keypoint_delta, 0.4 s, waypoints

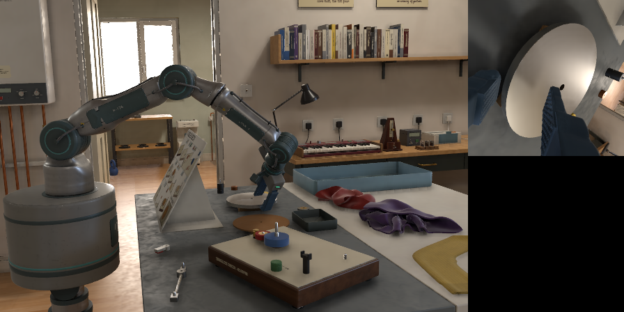R 76 404 1623, -27 73 62, -31 -68 66, 49. Base. Camera 460, 0 16 99, 100 3 0

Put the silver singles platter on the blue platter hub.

R503507517498507485490513487 B500500500
